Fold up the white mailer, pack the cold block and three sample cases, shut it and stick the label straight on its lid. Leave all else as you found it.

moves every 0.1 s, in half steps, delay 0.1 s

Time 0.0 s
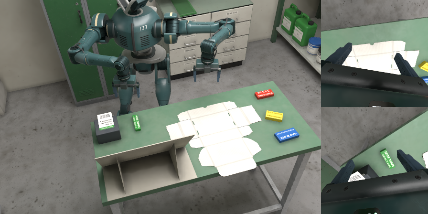C545 R436798568500600499600500490110e371753606 L543790585500600500600499491110e576750650

hold
R500496500 L500496500
R500484500e500484500 L500484500e500484500
R500468500e500466500 L500468500e500466500
R500454500e500456500 L500454500e500456500
R500446500e502452499 L500446500e499454498
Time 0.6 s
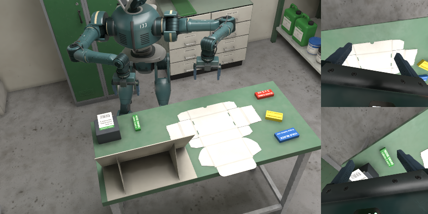C545 R436791568500600499600500490110e371747606 L543784585500600499600499491110e576744650

R500448500e500452500 L500448500e499454498
R501454502e500454500 L500454500e500454500
R500458500e500456500 L500458500e500456500
R500456500e500456500 L500456500e500456500
R500456500e500456500 L500458500e500456500
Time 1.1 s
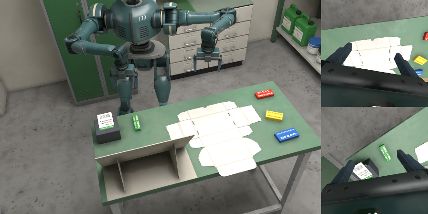C545 R436780568500600499600500490110e371737606 L543772584500600499600500491110e576734650

R500462500e500460500 L500462500e501458502
R500472500e500466500 L500472500e501462502
Re500482500 L500486500e501478502
R500498500
L500500500
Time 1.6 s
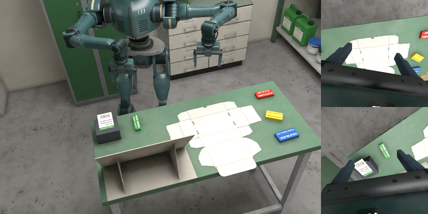C545 R436773568500600499600500491110e371728606 L543765584500600499600499491110e576725650

hold
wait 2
R503498501
R508500503502502495500
R514500507504504490500e496502500
R522500511507506484500e492500501
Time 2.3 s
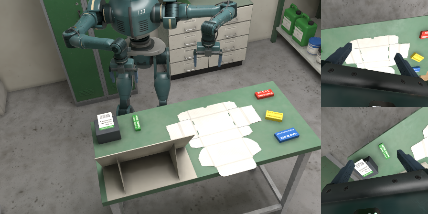C545 R437772568502600500599498490110e371728606 L543765584500600499600500491110e576725650

R532496515506508478500e490498502
R539496521510510472500e484500504
R545488527515514466500e481498506
R553482531517518463500e481500506
R558472531520520460500e479500506
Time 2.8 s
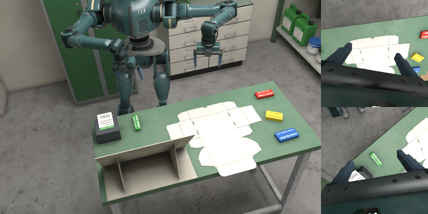C545 R447771574527596508594475479110e367728607 L543765584500600499600500491110e576724650

R563462533527524455500e475502508
R563450533532530451500e471504509
R561438529538534448500e470506510
R556424523544536448500e473508509
R551412514549540446500e468504513
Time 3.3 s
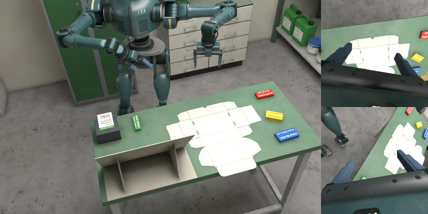C545 R462760581564574518571451450110e361728608 L543765584500600500600500491110e576724650

R541402501556546445500e467504513
R529394486563548447500e467508513
R514394471569550447500e464504517 Le500498500
R497402454576552448500e462504519
R479414437581554450500e466510518
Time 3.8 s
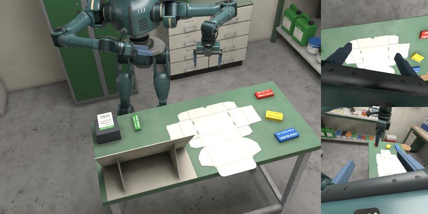C545 R471734580597524509517468407110e353729612 L543765584500600499600500490110e576724650

R463426422584554451500e463506521
R446452414587554454500
R432480411591556457500
R422508413592556461500
R415534422591556464500e471508520
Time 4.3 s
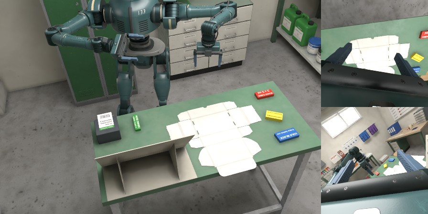C545 R460718560592491463471548417110e344730617 L543765584500600500600500491110e576725650

R411558434589556469500e472510522
R411580454585554475500e472510522
R413594472581552481500e479510517
R418596494577550487500e479508517 Le500492500
R420608515574546490500e480510519
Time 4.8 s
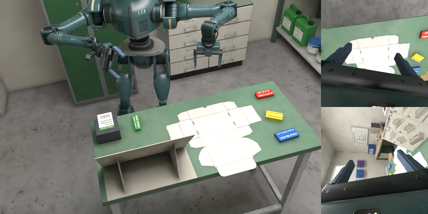C545 R436734545562517423469595496110e336732623 L543764584500600499600500491110e576724650

R423608533571544495500e483510517
R425600549568542499500e483506516
R431596564564540503500e484506515
R435586573561536506500e486506514
R440574578556532510500e491506510
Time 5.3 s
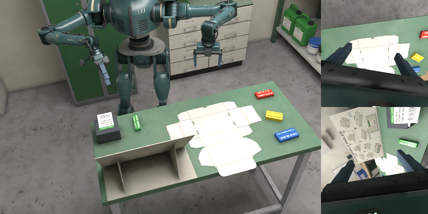C545 R414764557530568433488573568110e330735629 L543765584500600499600500491110e576724650

R444564581552528512500e491502510
R448552581546524512500e488504513
R453540577542520513500e489504511
R459532570536516514500e496502506
R466524561530514512500e496504506
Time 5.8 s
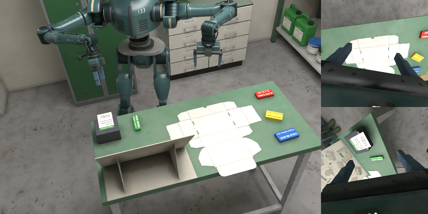C545 R401778577511591461501540592110e328736632 L543765584500600499600500491110e576724650

R471514552526512511500e497502503
R477510544521508509500
R481508533514506507500
R488504520509504505500
R495502509
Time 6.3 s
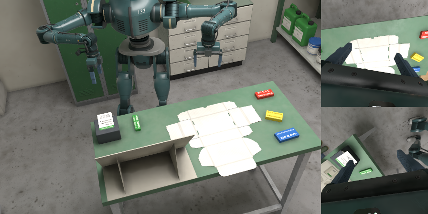C545 R394782590500598481508519598110e326737633 L543765584500600500600500491110e576724650

R499502503
hold
R500500500
hold
R500508500502500499460 L494504500500506500460
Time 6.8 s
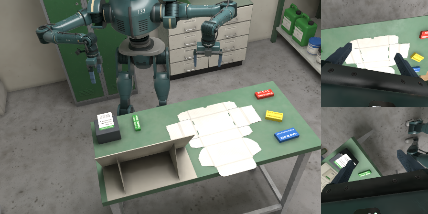C545 R393782592498598482509518598110e326737633 L543765584500600499600500491110e576724650

R500528500502500499460 L478514500499516498460
R500550500500500500460 L463522500497526499460
R502568499500500500460 L454526499497532497460
R501572502500500500460 L451528500497536497460
R500560500500500500460 L451530500497536497460
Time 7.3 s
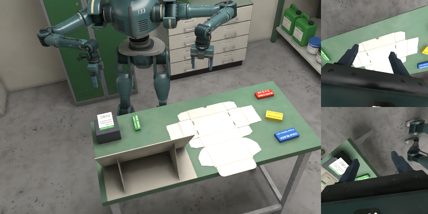C545 R393794592498599483509517598078e326741634 L535770584502600498596497471074e575723648

R500538500500500500460 L451530500497536499460
R502516499500500500460 L451530500497536499460
R500504500500500500460 L451530500497536497460
R500500500500500500460 L451530500495536498460
R500500500500500500463 L451528500496538500466
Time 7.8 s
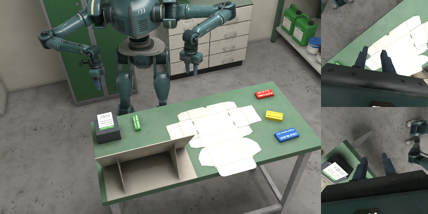C545 R393801591498599483509517598029e327745634 L520779584504600493578493438025e572721640

L451528500497536499500
L451530500497536497500
L451530500497536497500
L451530500497536499500e478488466
L451530500497536499500e475488465
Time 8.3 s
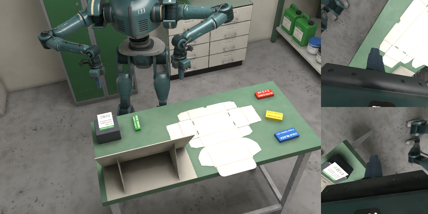C545 R393801591498599483509517598000e327745634 L507786584503599489553489416000e566718631

L451528500495536498500e473492464
L451530500497536497500e472496462
L451528500497536499500e470496462
L451530500497536499500
L451530500497536497500
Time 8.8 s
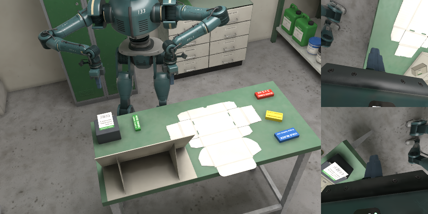C545 R393801591498599483509517598000e327745634 L495793584501599486525486404000e560717623

L451530500495536498500
L452526500496534500500
L457522500497530499500
L470516499499522498500
L487510501
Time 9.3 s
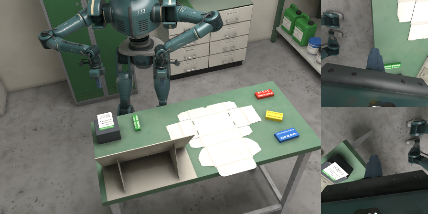C545 R393801591498599483509517598000e327745634 L482801584499599483493483402000e549719612

hold
L500500500
hold
hold
L500500500500502500500e514530503
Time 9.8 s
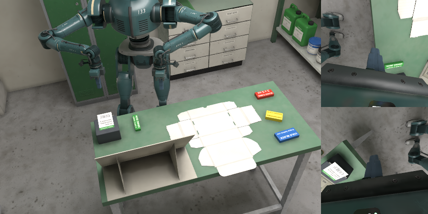C545 R393801591498599483509517598000e327745634 L482801584499599483492483402000e549719611

Le521552504
L501500502e522556506
L498500501e512554504
Le510556504
Le510552509
